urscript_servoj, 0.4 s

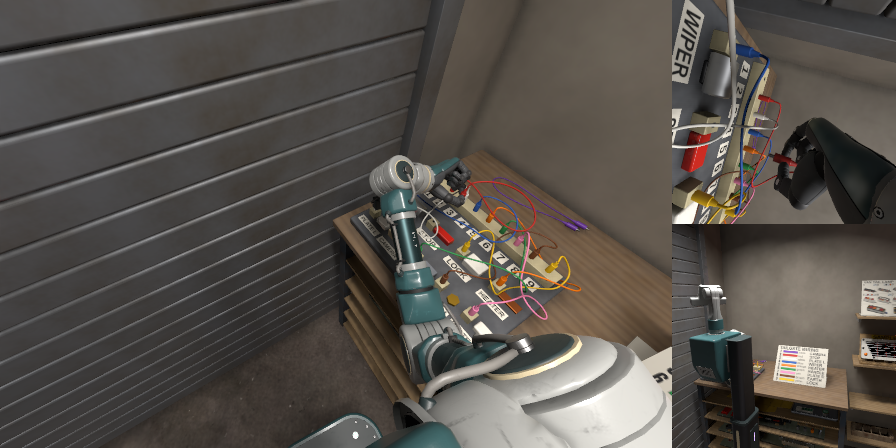R joints 16 12 15 101 -60 -92 -13, 412 -506 1001, -62 -64 -45, 71 -70 0, 1, tips 16 35 106, 19 56 108, 6 46 62, -10 43 55, -22 42 50. Torso joints 778. Base. Head -25 52. Camera 121 -36 1492, 56 -26 -79, -42 -91 0
servoj([0.2843, 0.2046, 0.2573, 1.7548, -1.0402, -1.6085, -0.2305])
rq_move(252)
set_thumb([0.016, 0.035, 0.106])
set_index([0.019, 0.056, 0.108])
set_middle([0.006, 0.046, 0.062])
set_ring([-0.010, 0.043, 0.055])
set_little([-0.022, 0.042, 0.050])
set_torso([0.778])
set_base([0.000, 0.000, 0.0000])
set_head([-0.4368, 0.9058])

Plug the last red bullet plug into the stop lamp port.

servoj([0.2568, 0.1985, 0.2556, 1.7356, -1.0432, -1.5813, -0.1960])
rq_move(255)
set_thumb([0.018, 0.044, 0.101])
set_index([0.020, 0.048, 0.103])
set_middle([0.006, 0.045, 0.062])
set_little([-0.021, 0.042, 0.051])
set_base([0.000, 0.000, -0.0002])
set_head([-0.4357, 0.9059])
